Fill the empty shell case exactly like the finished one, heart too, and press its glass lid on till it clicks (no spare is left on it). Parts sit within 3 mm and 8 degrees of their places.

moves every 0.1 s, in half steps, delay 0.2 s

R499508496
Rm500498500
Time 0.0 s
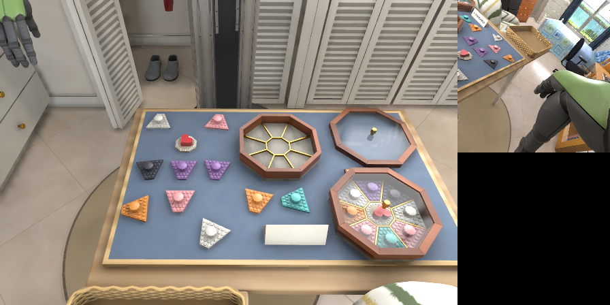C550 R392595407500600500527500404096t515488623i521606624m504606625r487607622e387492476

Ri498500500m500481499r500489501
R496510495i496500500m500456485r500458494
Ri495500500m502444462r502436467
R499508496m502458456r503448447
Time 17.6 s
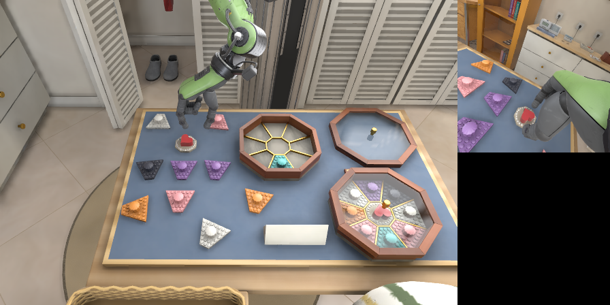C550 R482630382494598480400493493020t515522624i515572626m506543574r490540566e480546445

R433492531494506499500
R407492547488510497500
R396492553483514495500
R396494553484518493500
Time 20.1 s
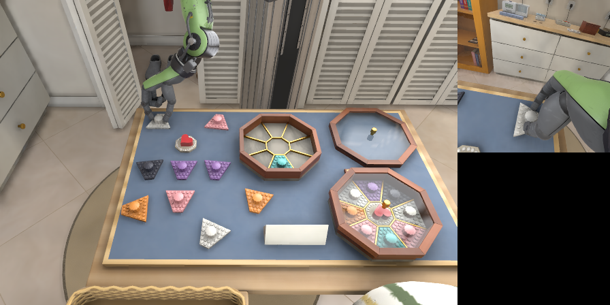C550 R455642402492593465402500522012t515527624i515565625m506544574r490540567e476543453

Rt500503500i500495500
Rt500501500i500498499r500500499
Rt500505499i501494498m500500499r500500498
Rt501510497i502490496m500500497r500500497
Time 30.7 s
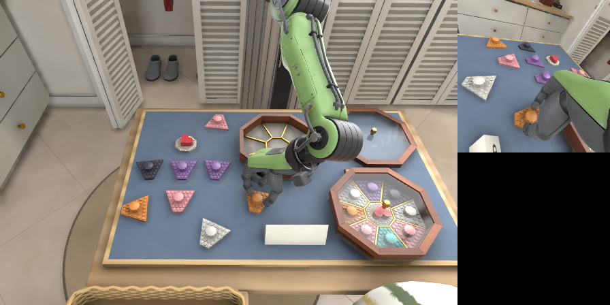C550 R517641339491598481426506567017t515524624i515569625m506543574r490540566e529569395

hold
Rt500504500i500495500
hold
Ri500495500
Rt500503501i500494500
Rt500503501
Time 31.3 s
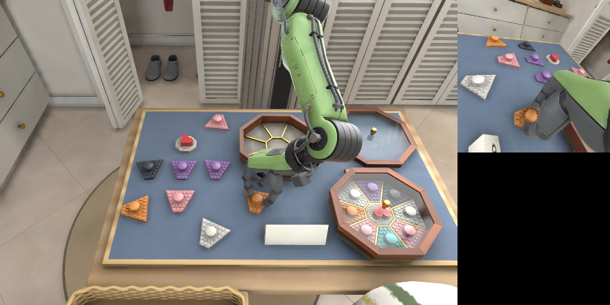C550 R517641339491598481426506567012t515527624i515566626m506543574r490540567e529569395

Rt500504500i501494500
Rt500501500i500498500
Rt500505498i501494498r500500499
Rt501510497i502490496m500500497r500500497
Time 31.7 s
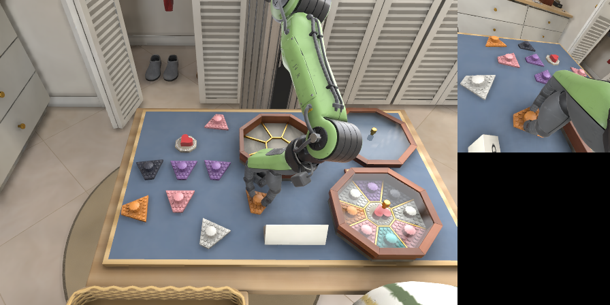C550 R517641339491598481426506567008t515529625i515562626m506543574r490540567e529569395

Rt501513496i502488495
Ri502489497r500500497
Ri501489497m501500497r500500497
Rm501500497r500500497
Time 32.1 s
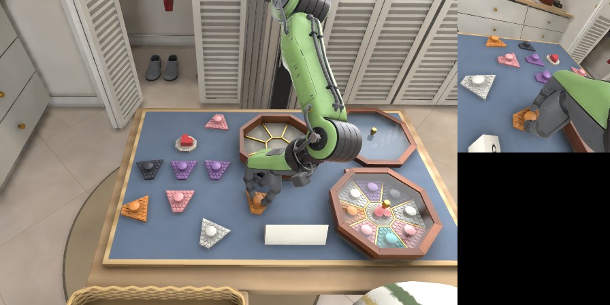C550 R517641339491598481426506567007t515530624i516560625m506544571r490540564e529569395

Rm500500497r500500497
Rm500500497r500500497
R487508503505498503500
R485488507505488503500m500500497r500501497
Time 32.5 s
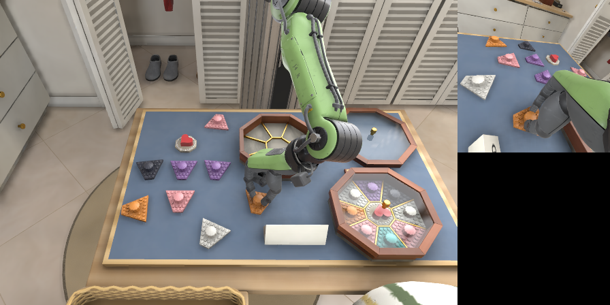C550 R517641339491598481426506567007t515530624i515560626m506544568r490540560e529569395

R484470513504476505500
R483458521499464506500m500500497
R483454529497454505500r500501499
R479456538493444503500
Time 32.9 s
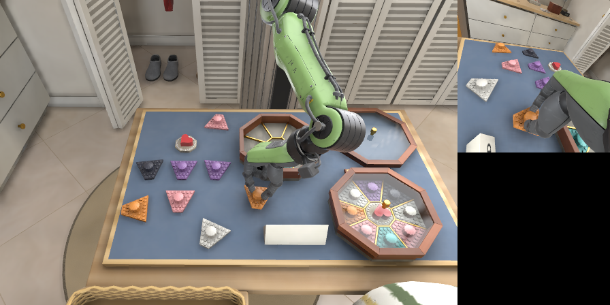C550 R517635341491598480416503554007t515530624i515561626m507544565r490541557e521575403

R478462543491438505500m500501499r500501499
R475470548490432503500
R473474547491428502500
R475480546494426502500
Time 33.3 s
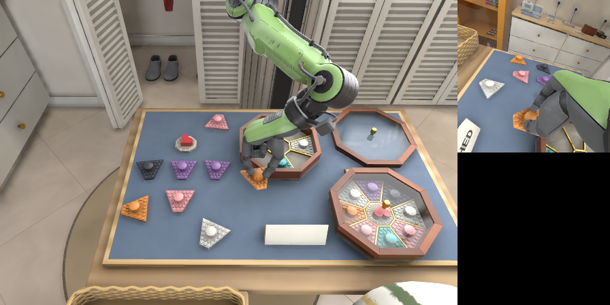C550 R517628349497596472401501514007t515530624i515561626m507545563r490542556e503579420

R477484542497426503500
R481486541500426503500
R486486540503426503500
R488488540507426505500
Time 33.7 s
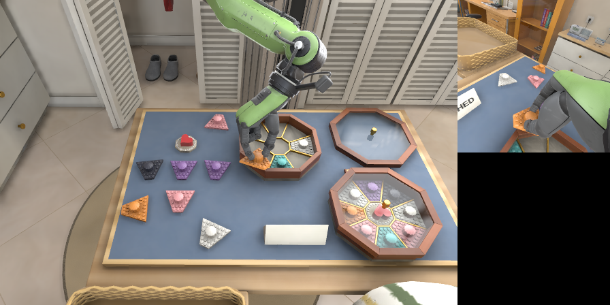C550 R517627360509595470408497462007t515530624i515561626m507545563r490542556e482571434

R491490540509428505500
R497494541513436507500
R498502532514448504500
R494516515513466500500
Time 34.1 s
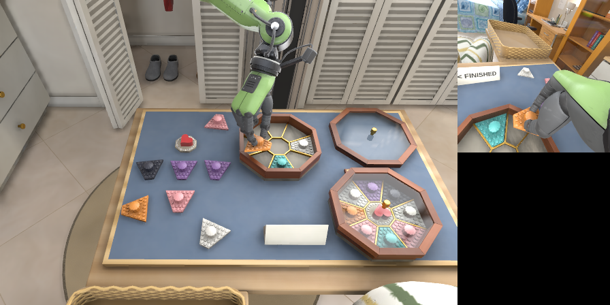C550 R518627372517597483438497422007t515530624i515561626m507545563r490542556e466552436

R490520500509482498500
R492512491
hold
R501496482502500499500
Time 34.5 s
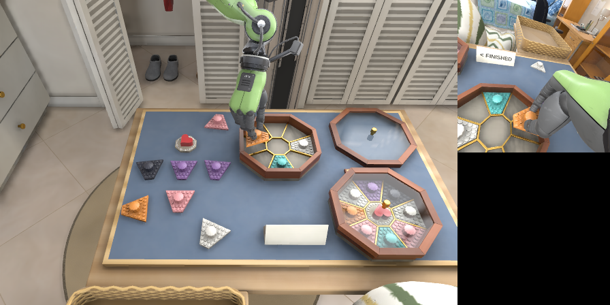C550 R517630377519598491452502413007t515530624i515561626m507545563r490542556e463546436

hold
R499498480t502511497i502488496r500501500
R498498481
R498500481
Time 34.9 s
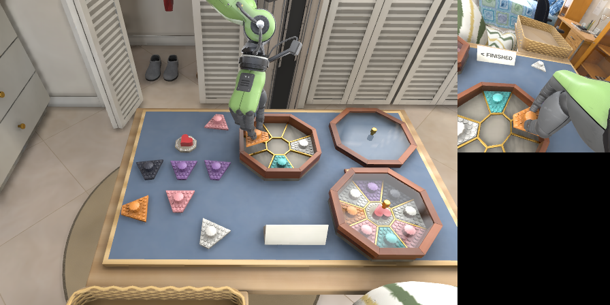C550 R517630377520598491452502412007t515530624i515561626m507545563r490543556e463546435

R498504478
R497512477501500502500
R496518475
R497520477503500500500
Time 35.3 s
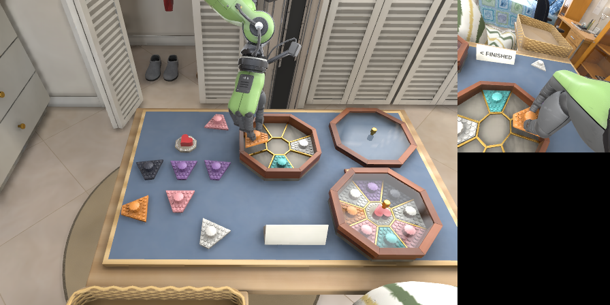C550 R517632377519598491452502412007t516530624i516560626m507545563r490543556e464548437

R497516477503500500500
R498510476
hold
hold
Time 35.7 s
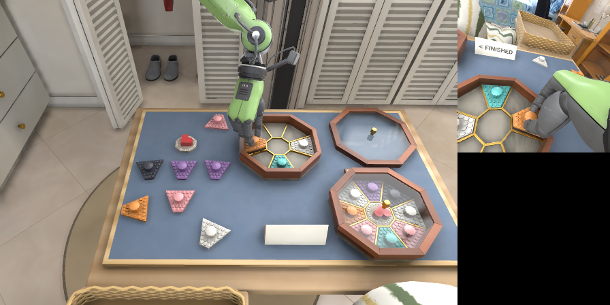C550 R516637377519598492452502413007t516530624i516560626m507545563r490543556e466554441

hold
R496496475503496500500
R494498477501494502500
R494500477
R497500477503498500500
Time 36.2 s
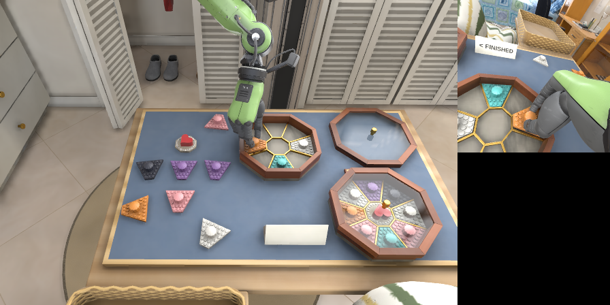C550 R516637377518598493453502412007t516530624i516560626m507545563r490543556e466554441

R498502476
R498502476
hold
hold
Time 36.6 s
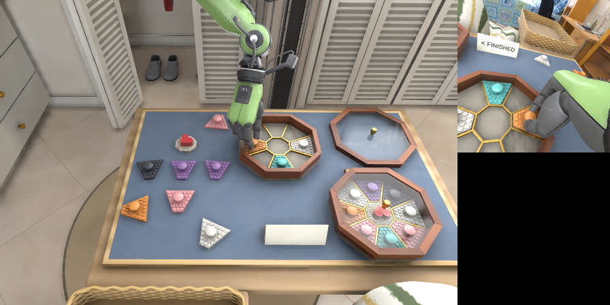C550 R516638377518598493454502411007t516530624i516560626m507545563r490543556e467556442

hold
R496494475t500506499i501494498
R496492475t499500500i500499500
Rt500499500i500502500
R497488474t500498500i499503500
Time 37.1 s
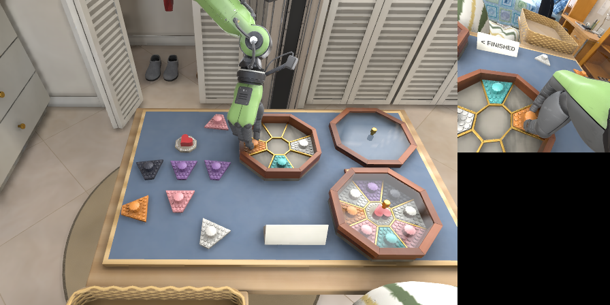C550 R516639377518598494454502411008t516529624i516561626m507545563r490543556e467555442

R496466475499506506500t500497500i499504500
R496438475499512511500t500492500i500509500m500500502r500499502
R491414469493518521500t500495500m500500504r500498506
R482400458490524526500m500499504r500497507
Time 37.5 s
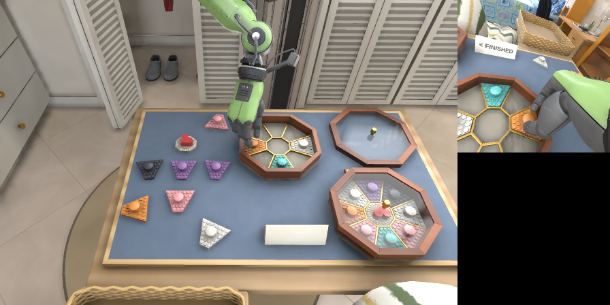C550 R516633376514599492451500413015t515525624i515566626m507545563r490543556e466552439

R472402440487532528500m500498508r500498507
R463414425488540527500m500499507
R453436412492548522500r500500503
R446452407496554514500m499501503
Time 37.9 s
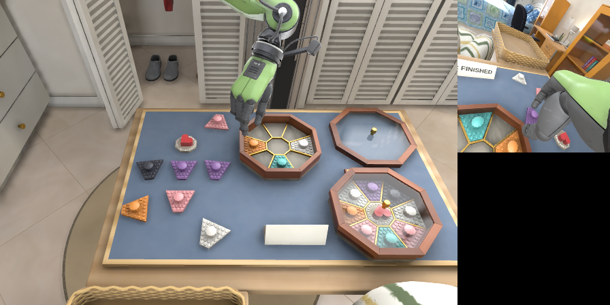C550 R513617367492598483435482426019t515522624i515571626m507543572r490540564e469554432

R443468407501558507500
R443478410507560502500
R443488413509558495500
R444492414508556491500
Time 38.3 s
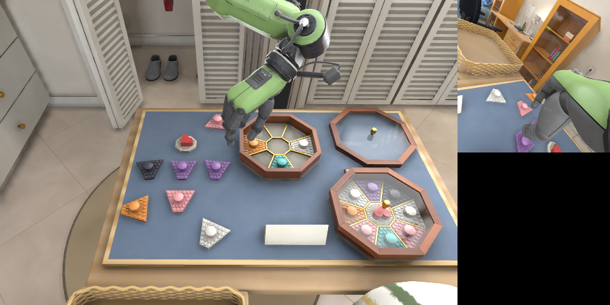C550 R506612350480597490412477457020t515522624i516572626m506544574r490540566e487568420

R447496417506550488500
R449498418505544483500
R453502419502534483500
R457502421496522483500
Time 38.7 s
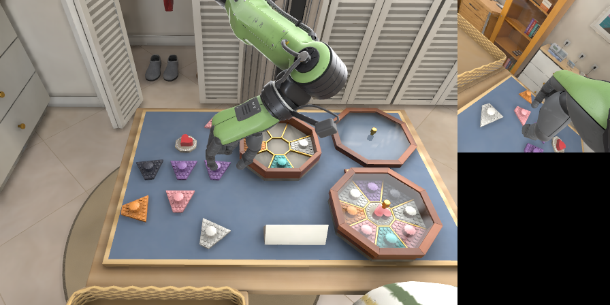C550 R499611333487599502401487490020t515522624i516572626m506544574r490540566e504566402

R461506432494514487500
R465510446494508489500
R472512466
R484514480
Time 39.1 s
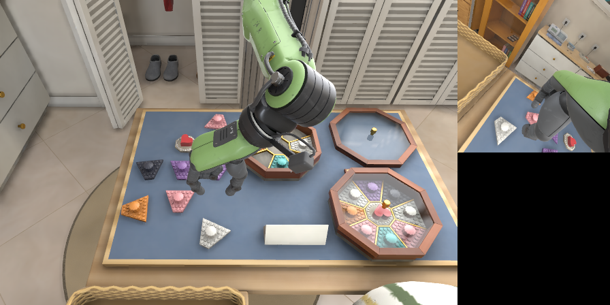C550 R495610320498600500400498501020t515522624i516572626m506544574r490540566e512558390

hold
hold
hold
R495520484e491528517
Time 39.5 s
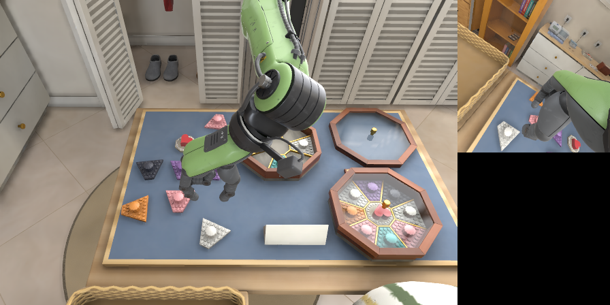C550 R493611320499600499400499502020t515522624i516572626m506544574r490540566e512557390

R495534484e491542517
R496550485e491558517
R496560485e491564517
R496570485e494568518
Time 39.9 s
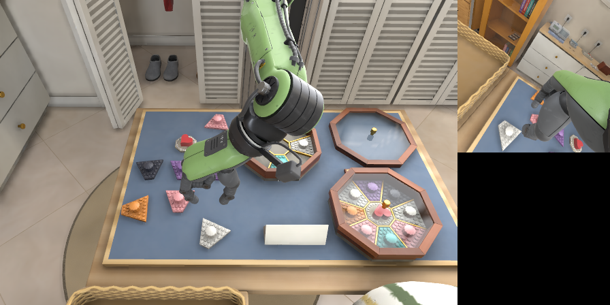C550 R493615320499600499400499502020t515522624i516572626m506544574r490540566e512561390

R495566484e493566516
R495558484e491564517
R496554483e490564516
R497554484e490564516
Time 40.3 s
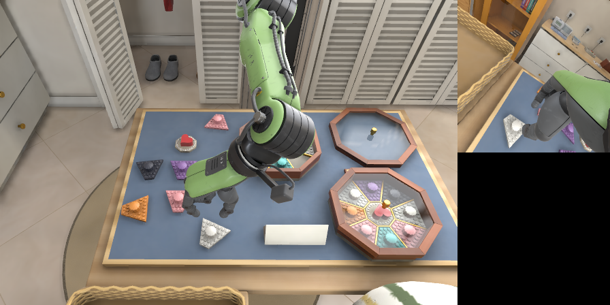C550 R493627320499600499400499502020t515522624i516572626m506544574r490540566e512572390

R499546483e490562516
R499530483e487550516
Re490530516
hold
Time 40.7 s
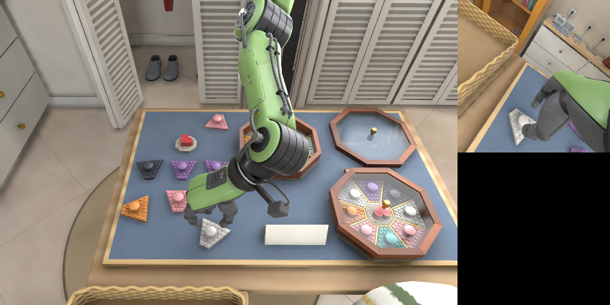C550 R493635320499600500400499502020t515522624i516572626m506544574r490540566e512581390

R496508485
hold
hold
R499524483500496500500t500503499i500497499
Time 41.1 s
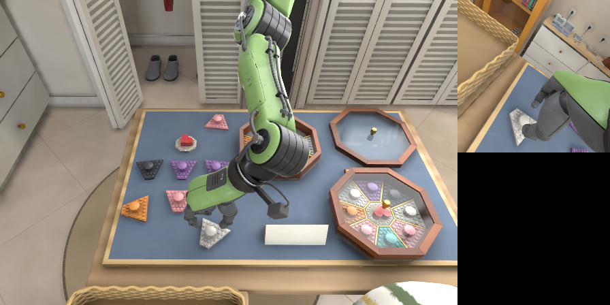C550 R493635320499600500400499502020t515522624i516572626m506544574r490540566e512581390

R499538486500492500500t500507499i500492499m500500498r500500499
R499544486499494498500t500502500i500497500m501500500r499500500
R496536483499496498500t500505499i500495499m500500499r500500499
R496524483t499497500i499503500m500500501r500500501
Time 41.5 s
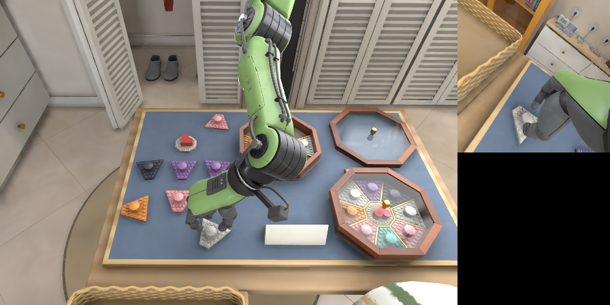C550 R493640320499600499400499499013t516527624i516567625m506544573r490540565e513583391

hold
R497510484
Rt500499501
Rt500503501i500497501
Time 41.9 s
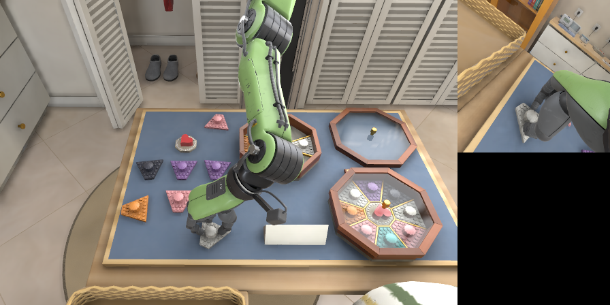C550 R493642320500600499400500498017t515524624i515569625m506544574r490540566e513583391

Rt500504500i500496500
Rt500505500i500495500
Rt500505500i500494500
hold
Rt500504500i500494500
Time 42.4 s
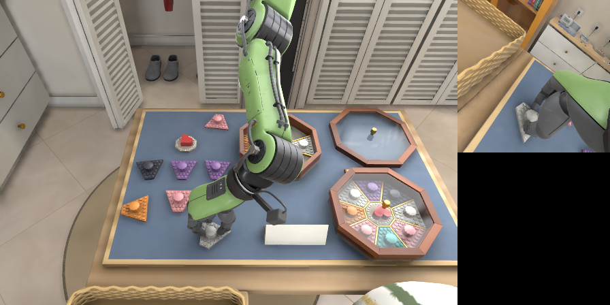C550 R493642320500600499400500498011t515528624i515565625m506544574r490540566e513583391

Rt500503499i500496499
Rt501507498i502492497m500500498r500500498
Rt501511496i502488495m500500497r500500497
Ri502489496
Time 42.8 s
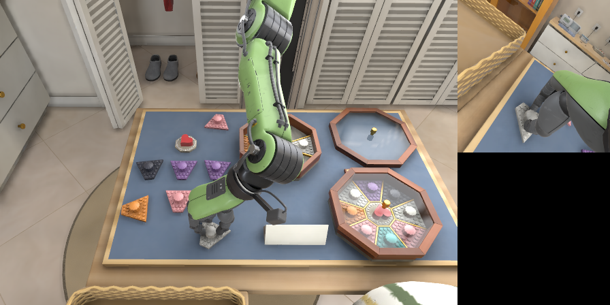C550 R493642320500600499400500498008t515530625i515562626m506544574r490540566e513583391

Rt501512497i501489497m500500497r500500497
Rm500500497r500500497
Rm500500497
Rm500500497r500500497
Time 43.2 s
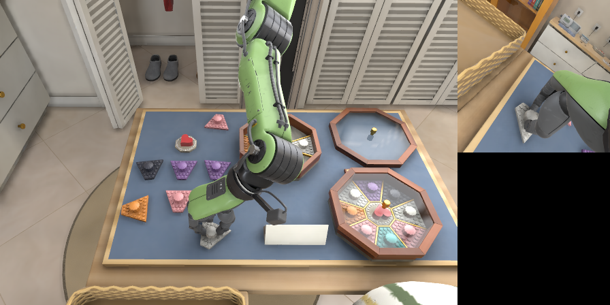C550 R493642320500600499400500498007t515530624i515562625m506544570r490540562e513583391

hold
R497506484m500500497r500501497
R497498484e490504516
R496482483m500500497r500501498e490488516
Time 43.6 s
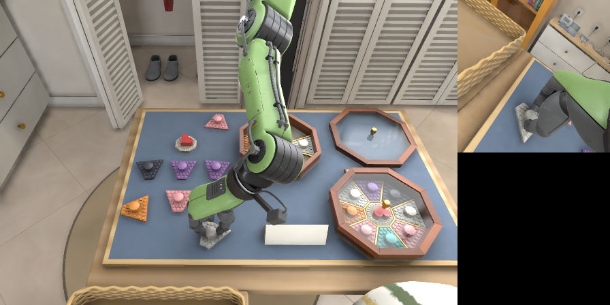C550 R493642320500600499400500498007t515531624i515562626m506544567r490541559e513583391

R496468483e490476516
R497468484m500501498r500501498e491476517
R497478484e491484517
hold
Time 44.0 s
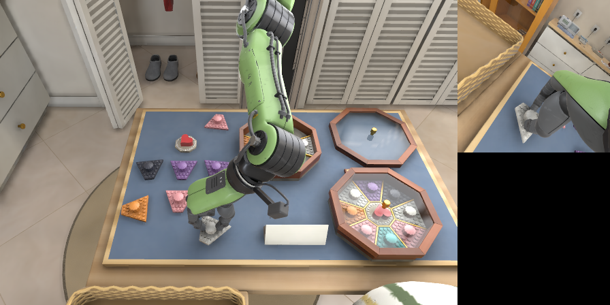C550 R493635320500600499400500497007t515531624i515562626m506544564r490542557e513576391

hold
hold
hold
hold
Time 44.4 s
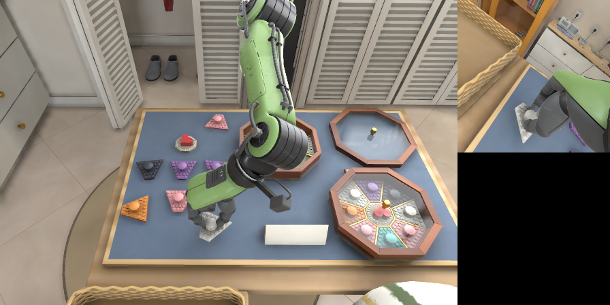C550 R493633320500600499400500497008t515531624i515562626m506545563r490542556e513574391

R502486499502502506500
R508466517503502510500
R521468545504496517500
R529484572502486519500
R529496584498472520500
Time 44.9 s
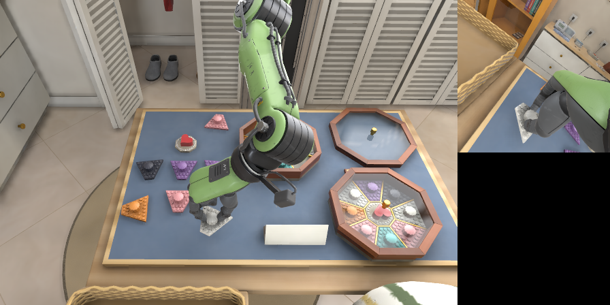C550 R494628323495600500400495498008t515531624i515562626m506545563r490542556e508578396

R522498585493460516500
R519498582489448512500
R518496580488442507500
R519494577490436503500
